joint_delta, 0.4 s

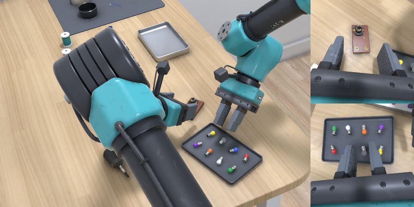R joints -9 57 85 32 60 55, 604 -19 57, -34 67 -66, 89 45 0, 25. L joints -1 56 85 74 33 51, 717 48 53, 40 -76 -52, -89 -46 0, 63. Camera -116 383 873, 71 -23 -67, -39 -92 -9

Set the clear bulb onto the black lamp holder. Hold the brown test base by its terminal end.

R497521503503482486495 L492531480512490491490
